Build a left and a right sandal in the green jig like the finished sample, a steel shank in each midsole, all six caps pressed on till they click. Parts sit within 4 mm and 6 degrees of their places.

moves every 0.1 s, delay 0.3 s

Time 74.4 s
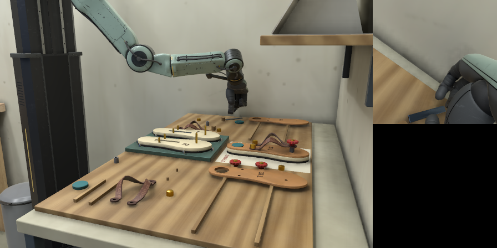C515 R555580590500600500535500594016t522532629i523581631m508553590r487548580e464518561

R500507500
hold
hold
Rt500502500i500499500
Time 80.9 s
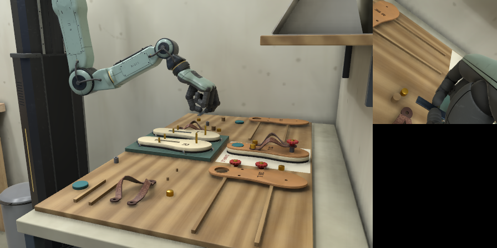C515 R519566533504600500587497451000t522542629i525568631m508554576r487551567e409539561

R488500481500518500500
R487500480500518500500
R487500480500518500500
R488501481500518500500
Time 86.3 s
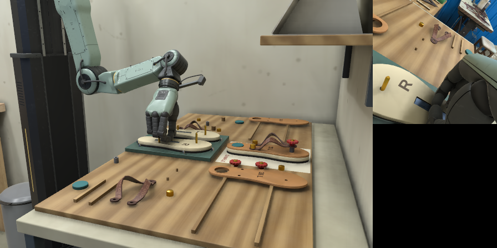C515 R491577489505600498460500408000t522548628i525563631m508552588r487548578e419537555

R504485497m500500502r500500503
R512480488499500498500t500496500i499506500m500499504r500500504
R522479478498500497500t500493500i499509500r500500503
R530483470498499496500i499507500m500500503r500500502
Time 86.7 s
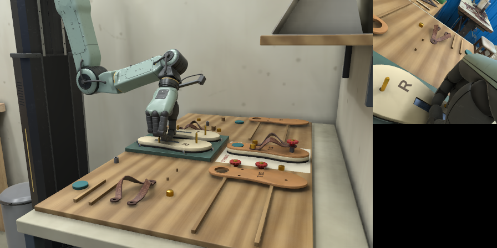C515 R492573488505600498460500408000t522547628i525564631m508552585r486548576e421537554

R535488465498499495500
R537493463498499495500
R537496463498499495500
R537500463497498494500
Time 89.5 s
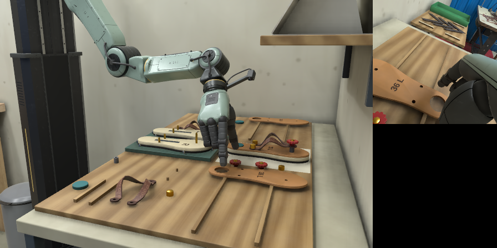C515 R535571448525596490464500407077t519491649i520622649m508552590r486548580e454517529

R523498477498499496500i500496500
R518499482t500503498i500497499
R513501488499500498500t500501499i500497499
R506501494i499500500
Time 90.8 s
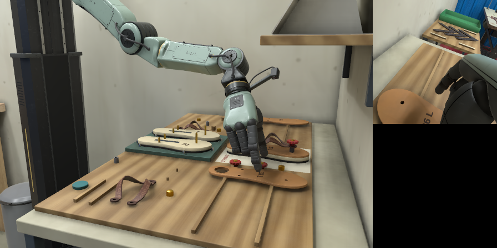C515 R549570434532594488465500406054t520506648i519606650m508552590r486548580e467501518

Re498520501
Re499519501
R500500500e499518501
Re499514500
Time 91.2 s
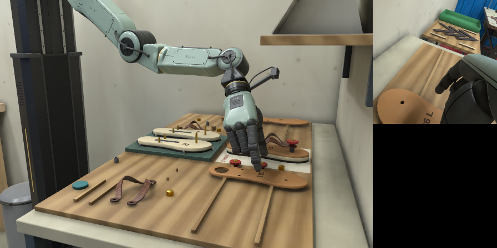C515 R549569434532594488465500406055t520506648i519606650m508552590r486548580e466510519

R500501500e500510500
Re500505500
hold
hold
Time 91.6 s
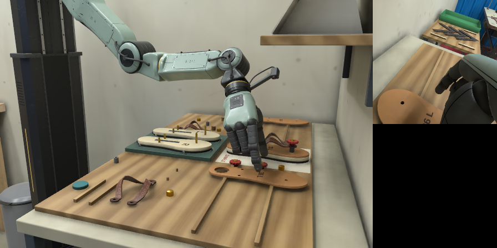C515 R549570434532594488465500406055t520506648i519606650m508552590r486548580e466516519

hold
R500508500
R501515499
R501518499
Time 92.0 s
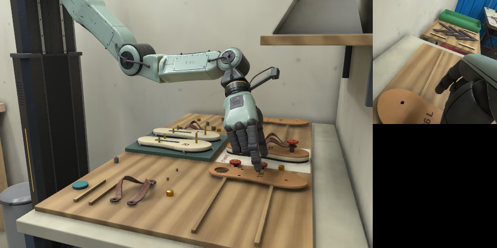C515 R549570434532594488465500406055t520506648i519606650m508552590r486548580e466516519

R500516500
R500512500
R500507500t500503500i500498500
R500504500t500506500i500494500
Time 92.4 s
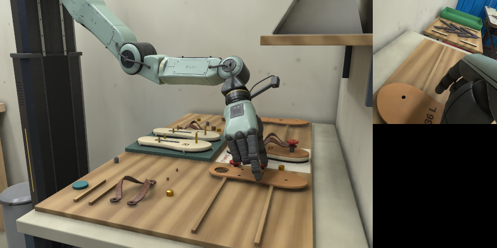C515 R549577433532594488465500406055t520506648i519606650m508552590r486548580e467516518

Rt500506500
Rt499505500i500494500
Rt499505500i500495500
Rt499500500i500499500
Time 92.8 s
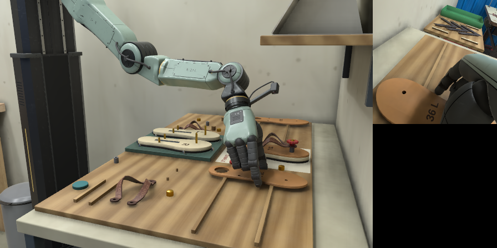C515 R549579433532594488465500406047t520511648i520601650m508552590r486548580e467515518

Rt500504500i500496500m500500499r500500499
Rt501508500i501492500m500500496r500500497
Rt501511500i501490500r500500496
R500499500m500500496r500500496
R499493501t501512499i501489499m500500496r500500496
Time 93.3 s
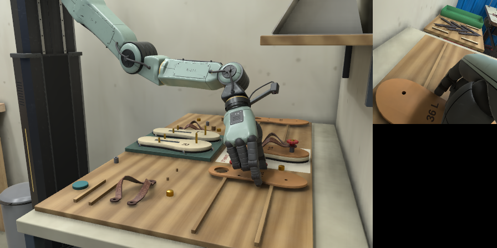C515 R549579433532594488465500406045t519512648i519599650m508552589r486548579e467515518

R498485503t501511499m500500496r500500497
R495481511m500500496r500501497
R491481519m500500496r500501497
R487482525
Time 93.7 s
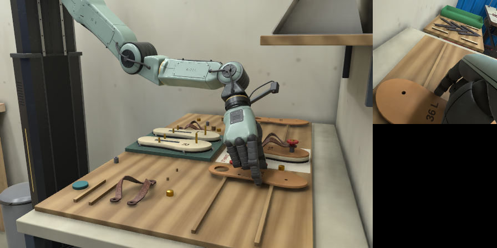C515 R549576434532594488465500406043t520513649i520598650m508553583r487548573e466517519

R485485530m500500497r500501497
R483489534
R481490539m500501497r500501498
R478491544
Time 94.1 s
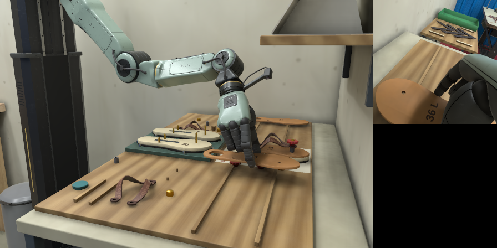C515 R544568443533594488465500406043t520513649i520598650m508553579r486549570e459527527

R476493546m500501499r500502499
R476495547
R477496547
R477497547
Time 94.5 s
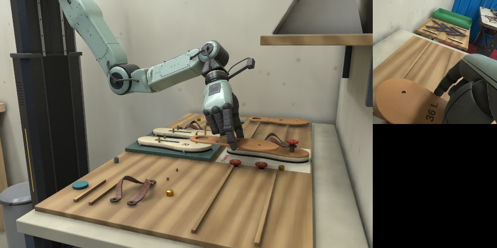C515 R535564460533594487465500406044t520513649i520598650m508554576r486550568e449538538

R477498547501499500500
R476499547
R476500547
R476500547
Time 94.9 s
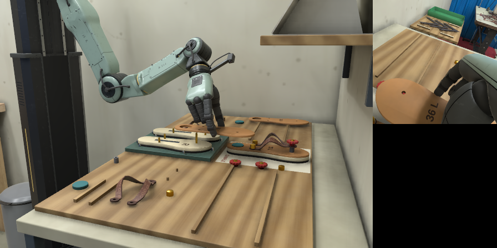C515 R524562481533594487465500406044t520513649i520598650m508554576r486552567e438546549

R478501543
R481503538
R485504530
R490504521
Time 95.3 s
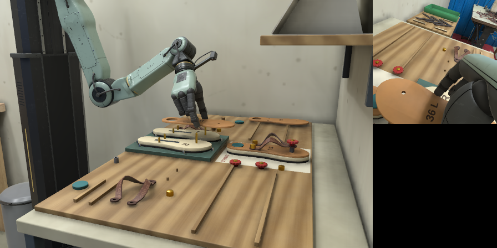C515 R513561502534593488466500406044t520513649i520598650m508554576r486552567e426550557

R495503511
R499502504
hold
hold
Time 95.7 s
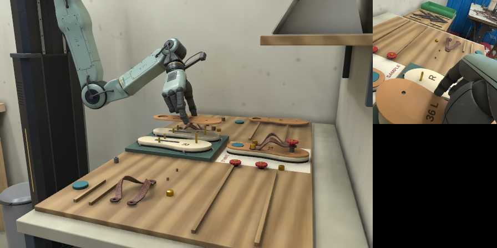C515 R507563513533594488466500406044t520513649i520598650m508554576r486552567e420552560

hold
R499502500500500501500
R500504500
R500505500499501500500
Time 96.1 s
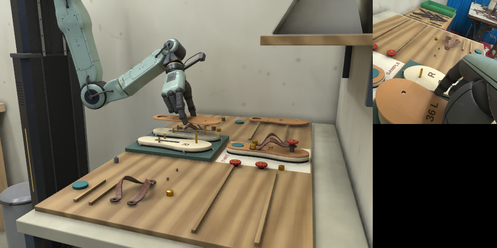C515 R507563514533594488466500406044t520513649i520598650m508554576r486552567e420552560

R500505500
R500505500500500500500
R500506500
R500506500
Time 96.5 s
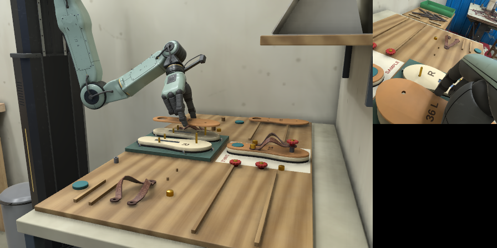C515 R507566514532594487465499406044t520513649i520598650m508554576r486552567e419552561

R500505500
R500505500
R500505500
R500505500
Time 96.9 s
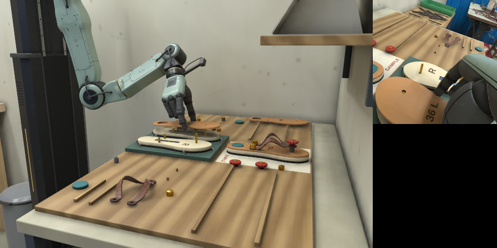C515 R507568514532594487465499406044t520513649i520598650m508554576r486552567e418552561

R499505500
R499505500
R500506500
R500506500
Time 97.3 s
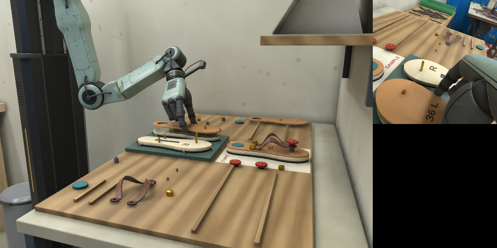C515 R507570514532594487465499406044t520513649i520598650m508554576r486552567e417552561

R500505500
R500504500
hold
R500501500
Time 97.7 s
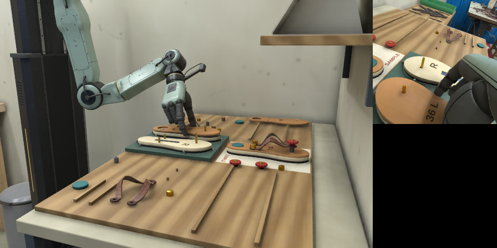C515 R507573514532594487465499406044t520513649i520598650m508554576r486552567e416552561

hold
hold
R500499500t501510500i501491500
Rt500504500i500496500
Rt500499500i500501500
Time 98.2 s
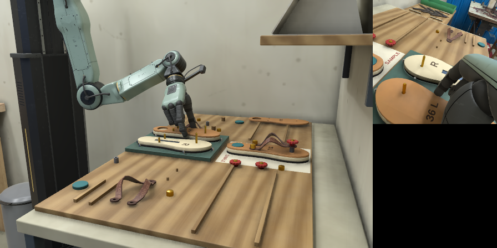C515 R507573514532594488465499406044t520513649i520599650m508554576r486552567e416553561

hold
Rt500499500
R500498500
R501493501499499500500t500498500i500502500
R503487502499497500500
R508484505497492501500t500495500i500505500m500499504r500498503
R513485509495488501500i500505500m500500507r500497507
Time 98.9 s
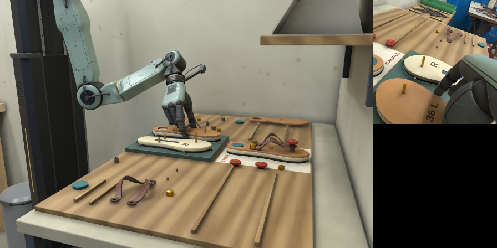C515 R507573514532594487466499406047t520511649i519600650m508554576r486552567e416552561

R517488511494485501500m500500507r500497508
R519490511494483501500m500500507r500499507
R519492512494483501500m500499506r500500505
R518494512493483500500m500499505
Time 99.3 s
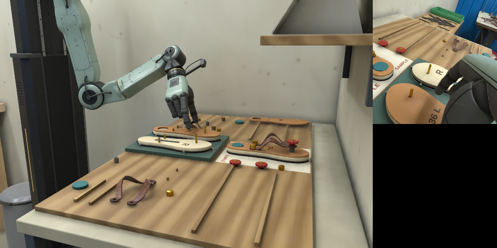C515 R511566517533593487479493402054t520507649i519605650m508553581r487549572e417552562

R518495511493483500500r500500502
R518495511493483501500
R518496512493483501500
R518497512493483500500
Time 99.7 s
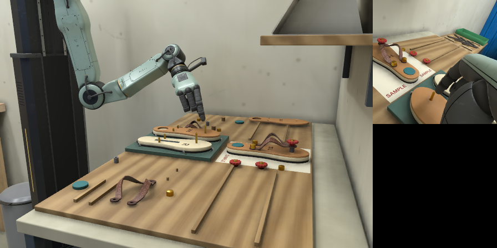C515 R520563522535593486506483402054t520506649i519606650m508552589r486549579e416552562

R519497512493483500500
R518497511493483501500
R518497511493483501500
R519497511493483500500
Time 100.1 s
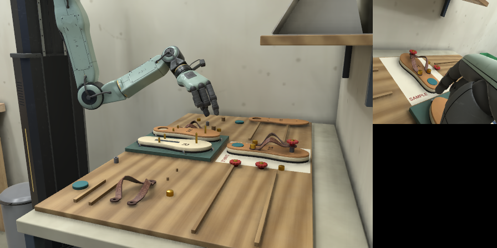C515 R528561527537592485531472409054t520506649i519606650m508552589r487549579e415553563

R519498512493483500500
R518498512493484501500
R518498511493484501500
R519499511492483501500
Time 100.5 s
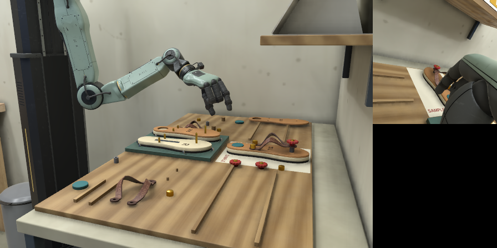C515 R537560532539591485554464424054t520506649i519606650m508552589r487549579e415553563

R518499511492483501500
R518499511493484501500
R518499511493484501500
R518500511492483501500
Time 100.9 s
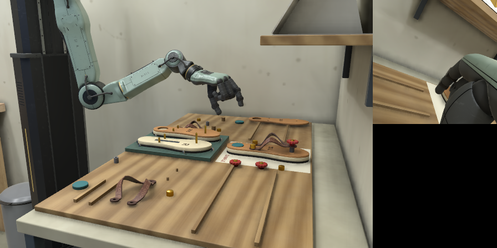C515 R545559538541590484572457446054t520506649i519606650m508552589r487549579e417552562

R518500511492483501500
R518500511492484501500
R518500511492484501500
R518501511492484501500
